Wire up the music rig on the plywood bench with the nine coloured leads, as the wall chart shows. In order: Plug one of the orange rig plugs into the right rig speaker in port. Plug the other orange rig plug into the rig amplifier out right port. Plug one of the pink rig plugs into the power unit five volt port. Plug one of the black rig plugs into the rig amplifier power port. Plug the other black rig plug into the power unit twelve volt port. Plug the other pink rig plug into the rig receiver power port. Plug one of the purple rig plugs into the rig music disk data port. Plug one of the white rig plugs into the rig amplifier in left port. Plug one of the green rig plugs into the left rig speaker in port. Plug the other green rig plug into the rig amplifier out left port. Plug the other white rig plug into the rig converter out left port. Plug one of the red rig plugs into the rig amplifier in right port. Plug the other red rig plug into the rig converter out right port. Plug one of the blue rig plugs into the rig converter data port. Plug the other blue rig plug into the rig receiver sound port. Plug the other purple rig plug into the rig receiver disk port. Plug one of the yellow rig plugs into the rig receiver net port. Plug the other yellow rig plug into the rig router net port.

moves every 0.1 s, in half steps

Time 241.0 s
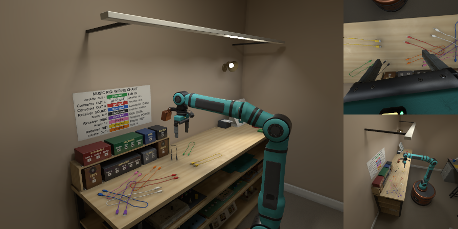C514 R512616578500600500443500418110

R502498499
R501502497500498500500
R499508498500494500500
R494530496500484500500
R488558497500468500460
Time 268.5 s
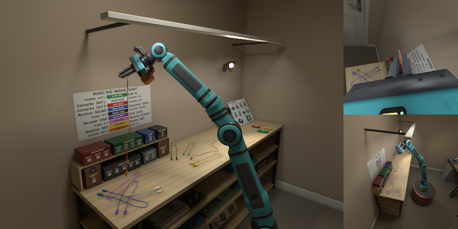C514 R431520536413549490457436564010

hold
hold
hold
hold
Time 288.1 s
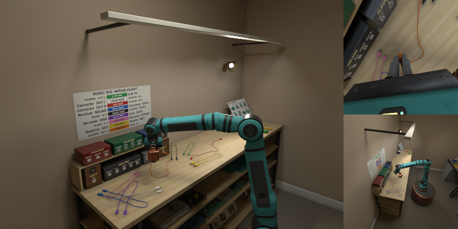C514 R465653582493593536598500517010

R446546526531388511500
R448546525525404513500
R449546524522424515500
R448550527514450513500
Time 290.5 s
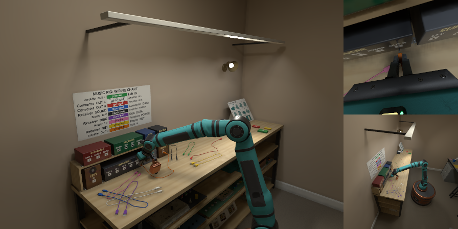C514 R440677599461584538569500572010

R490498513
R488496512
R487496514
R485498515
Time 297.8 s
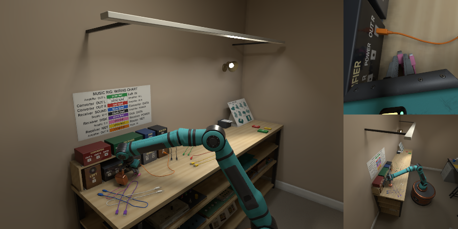C514 R436684585522585547591500458015

R521426443493500503500
R505408435488500507500
R482392427481496511500
R468380425475492513500
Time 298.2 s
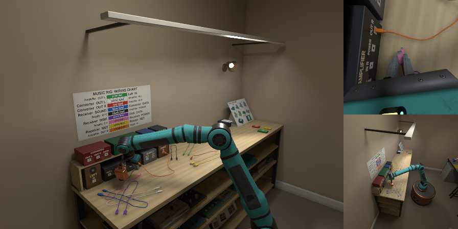C514 R438672575520588544591501458015

R457372420472482516500
R453368420469474520500
R450368419473464523500
R448366420474458524500
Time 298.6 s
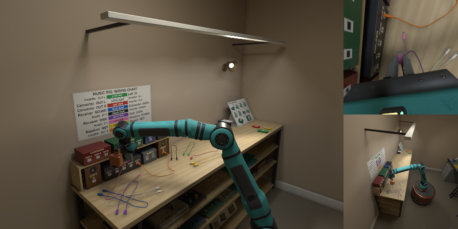C514 R430649561505595529595504470015

R449366422479454527500
R452364423483452527500
R457360429490452528500
R464356437497452528500
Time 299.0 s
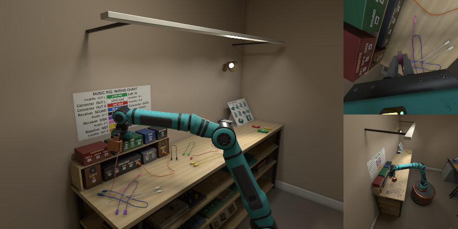C514 R422630549487597519599514491015

R474350450502452530500
R482344464509454535500
R490338476515454546500
R492334482523458553500
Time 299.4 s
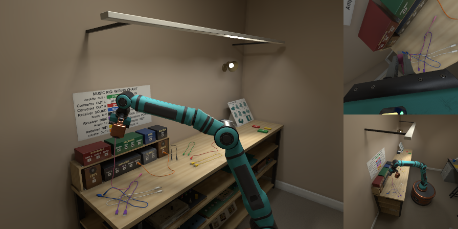C514 R417603541463592515592534522015

R494330485531460561500
R494328487536464563500
R496326486543468564500
R499324487547474563500
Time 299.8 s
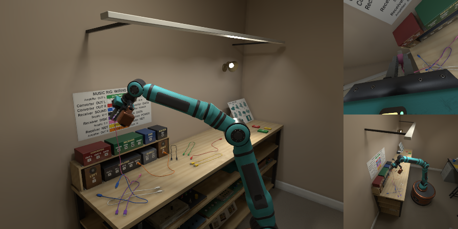C514 R415575539432570519569554548015

R501324487549480557500
R503326488546484552500
R503328488541490545500
R505330487536494537500
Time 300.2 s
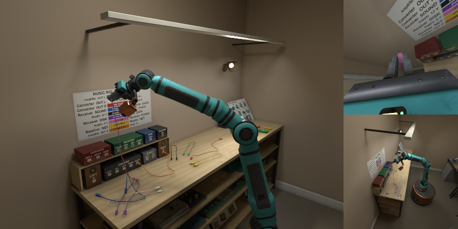C514 R415547536413541526547555569015

R507334486524498526500
R508342488515500515500
R508362488
R505388491502500506500
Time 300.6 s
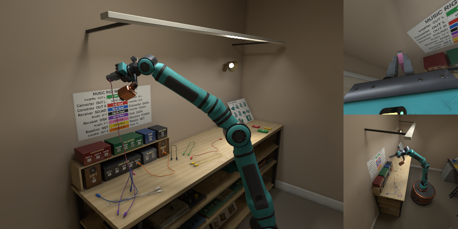C514 R416521534409529529540552576015

R504424494
R506454498
hold
R504490500
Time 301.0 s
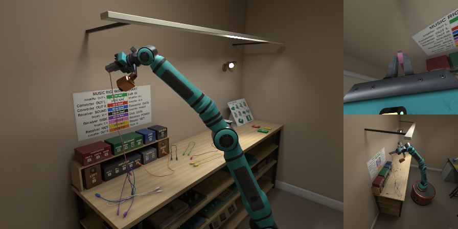C514 R416511533408527529539552576015

R504494500
hold
hold
hold
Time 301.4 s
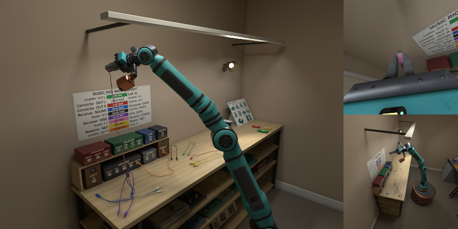C514 R416511533408527529539552576015

hold
hold
hold
hold
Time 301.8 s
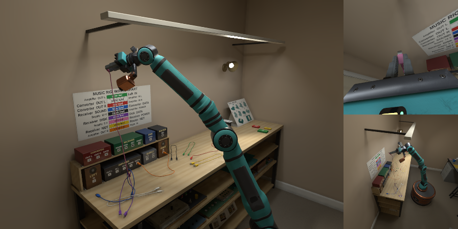C514 R416511533408527529539552576015

hold
hold
hold
hold
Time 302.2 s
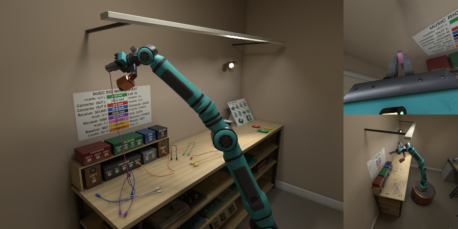C514 R416511533408527529539552576015

hold
hold
R503528501
R503562501
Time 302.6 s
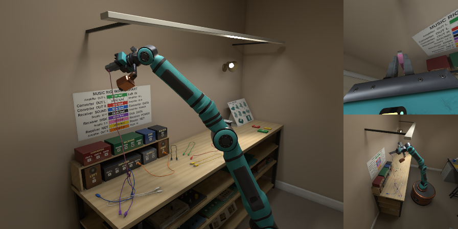C514 R416512533408527529539552576015

R506588499
R508598499
R506604499
R504590500
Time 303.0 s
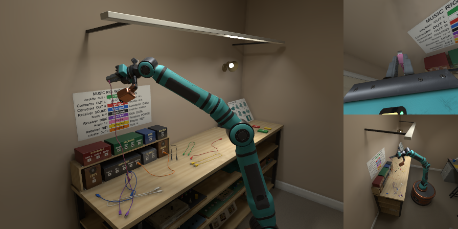C514 R416525533408526529539552576015

R504532500
R507468501
R503422501
R503404501
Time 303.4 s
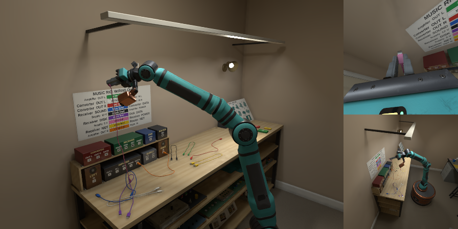C514 R416529533408527529539552576015

R503396501
R504406500
R504460500
R503522501
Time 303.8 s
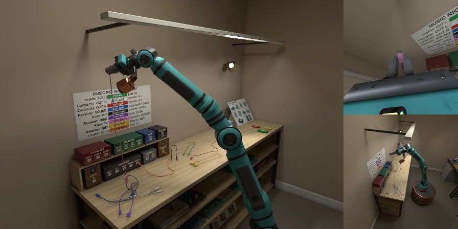C514 R416514533408528528539552576015

R507568501
R511588500
R506598499
R504594500
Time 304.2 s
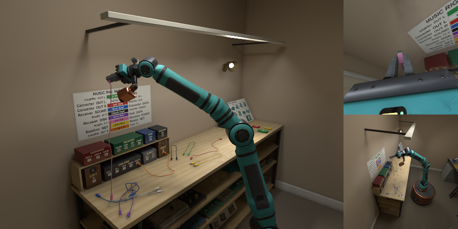C514 R416527533408526529539552576015

R504542500
R505478502
R504428500
R503406501
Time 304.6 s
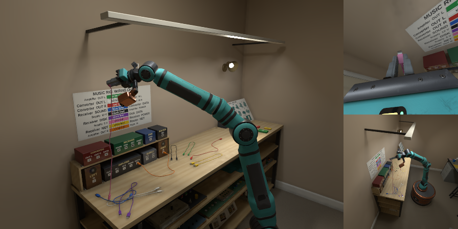C514 R416528533408527529539552576015

R503398501
R504398500
R504424500
R504456500
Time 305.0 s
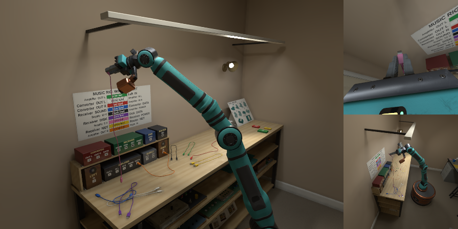C514 R416514533408528528539552576015

hold
hold
R505494502
hold
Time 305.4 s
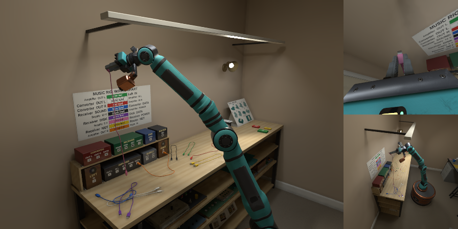C514 R416511533408527529539552576015

hold
hold
hold
hold
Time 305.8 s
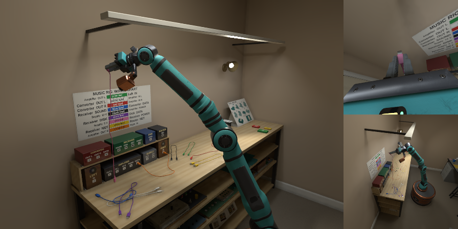C514 R416511533408527529539552576015

R506496499
hold
hold
hold
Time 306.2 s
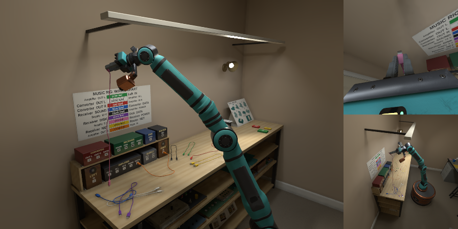C514 R416511533408527529539552576015

hold
hold
hold
hold
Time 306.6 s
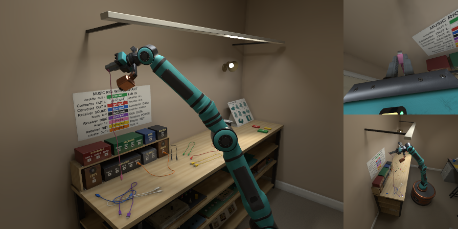C514 R416511533408527529539552576015

hold
hold
hold
hold
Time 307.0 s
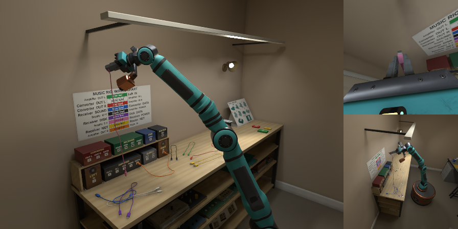C514 R416511533408527529539552576015

hold
R505498502
R513500505
R524502511
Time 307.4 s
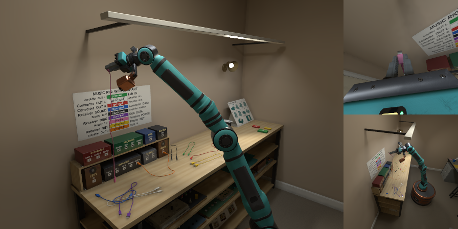C514 R416511533408527529539552576015

R552508524502500495500
R579516538502500490500
R610524553503500488500
R632530565503500486500
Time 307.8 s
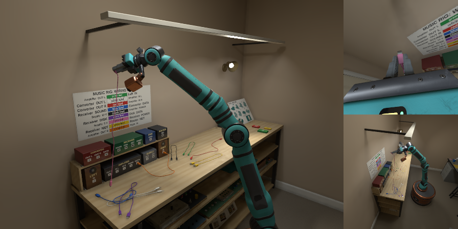C514 R427513538409530529541550577015

R644536571503500481500
R649538573501500478500
R649540573502502473500
R650540575499504472500
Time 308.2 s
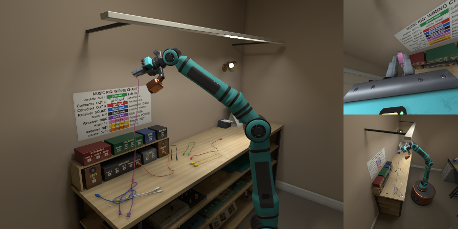C514 R450520550413539530546544577015

R652540574498506470500
R652540574498508470500
R652538574499510472500
R652536576500514474500
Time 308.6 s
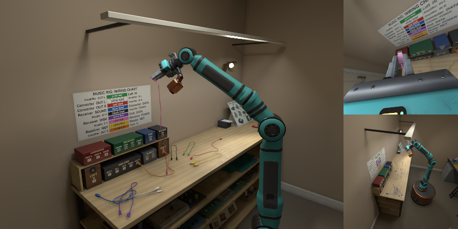C514 R475527562421552532554536576015

R650536575500514476500
R645536575501516478500
R634536573504516479500
R622536572504514479500
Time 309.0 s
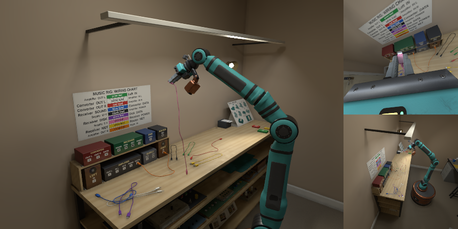C514 R499533574431561538564529571015

R604542569504512479500
R584552564502510480500
R558576560500510480500
R537600556501508482500
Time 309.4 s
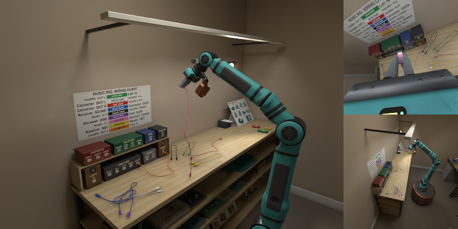C514 R514542585440568542571520568015

R511626552500506485500
R492646547496504486500
R472656542495502489500
R460660539495502489500
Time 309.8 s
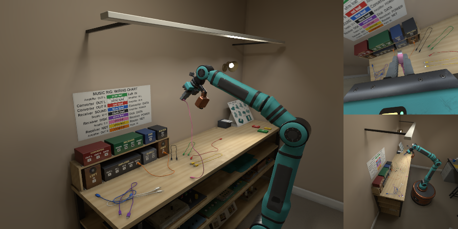C514 R513565593447573543574515566015

R450660537496500491500
R443660535496500491500
R441660536496500491500
R440660537496500491500
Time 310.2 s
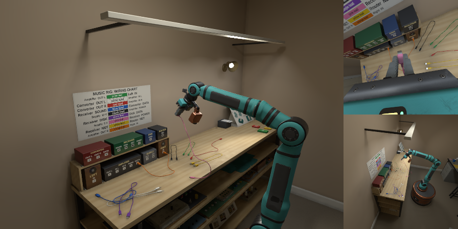C514 R504592600451577541575513565015

R440660537496500491500
R441660534496500491500
R441660534498500490500
R441658534498498490500
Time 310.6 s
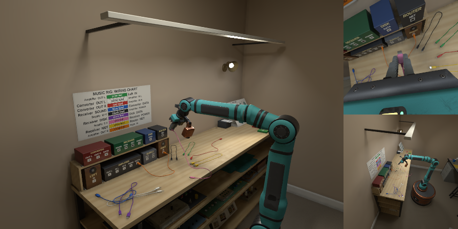C514 R495615605454580540575511565015

R440658537501498491500
R440658537501496491500
R437662540501494491500
R433662542501492491500
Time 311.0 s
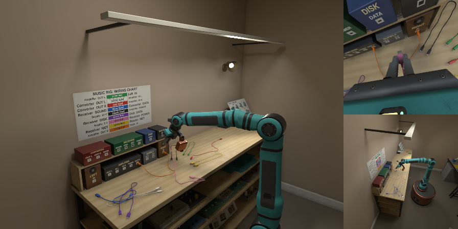C514 R484645613459582539575506566015

R431654547501492491500
R432640549503492492500
R440608548504492494500
R450578541502492495500
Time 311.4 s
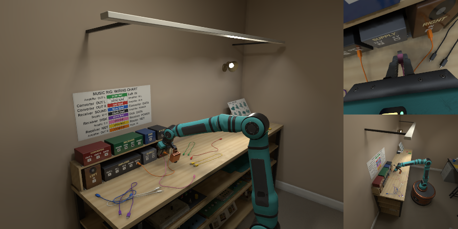C514 R474667620461584538572502569015

R465546530501494497500
R478524520
R488510512502498499500
hold
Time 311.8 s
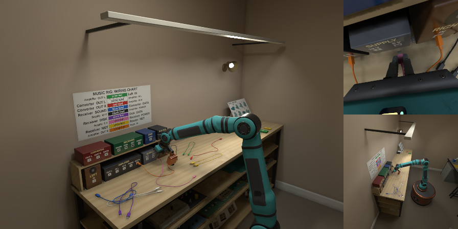C514 R467676625461584537570500572015

R497500503
hold
R500496500
hold
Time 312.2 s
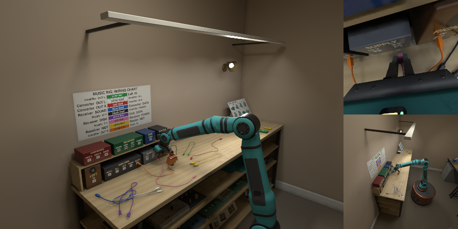C514 R467676626461584537569500572015

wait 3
R499498498
hold
hold
R499498498
hold
hold
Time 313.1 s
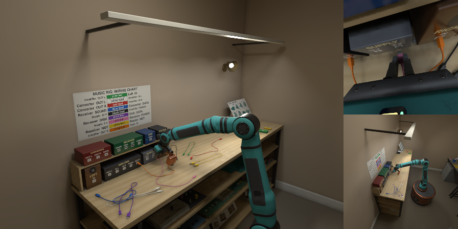C514 R466676626461584537569500572015

hold
R500496500
R499496503
R496496506501500502500
R492496508
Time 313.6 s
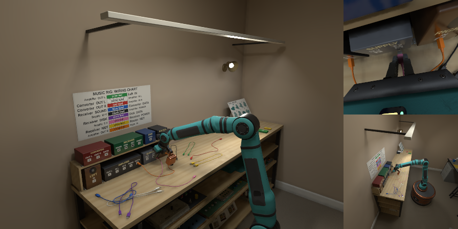C514 R466676626461584538569500572015

R490496511
R488496512
R486498513
R486498513
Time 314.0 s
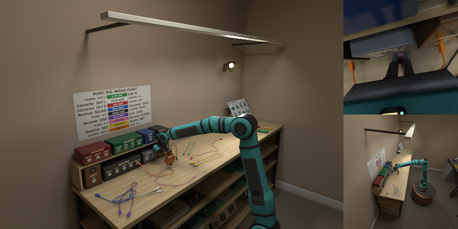C514 R464676628461584537569500572015

R486498513
R484498513
R486498513
hold
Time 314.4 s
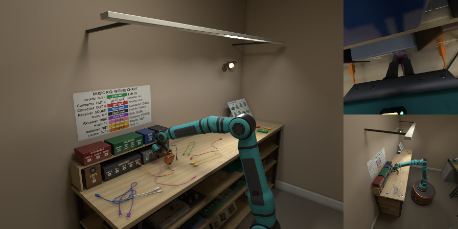C514 R463676630462585537570500572015

R495498504
R498498501
R501498497
R503498497
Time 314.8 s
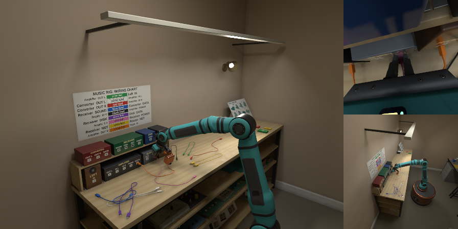C514 R463676630461584537570500572015

hold
hold
R503498497500500500513
hold
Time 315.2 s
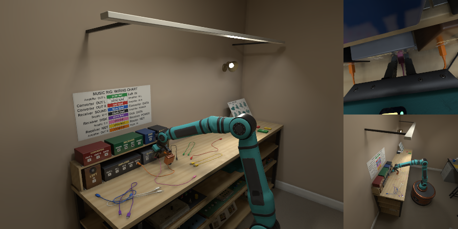C514 R463676629461584538569500572028

hold
hold
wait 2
R503492497
R506486493
